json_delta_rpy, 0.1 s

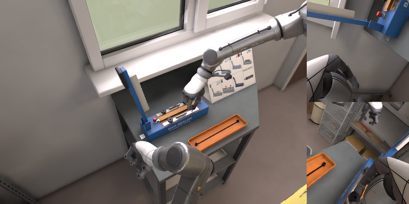R 590 -195 820, 0 1 -100, -12 99 1, 9, tips 16 32 134, 17 66 135, 7 49 67, -11 47 60. L 450 170 872, 10 57 -82, -100 7 -7, 9, tips 17 -33 122, 19 -69 123, 6 -47 80, -11 -44 71. Base. Camera 152 238 1506, 60 -32 -73, -52 -85 -5

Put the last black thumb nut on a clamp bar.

{"right": {"position": {"x": 0.1, "y": -0.1, "z": -2.1}, "grip": 0.00}}
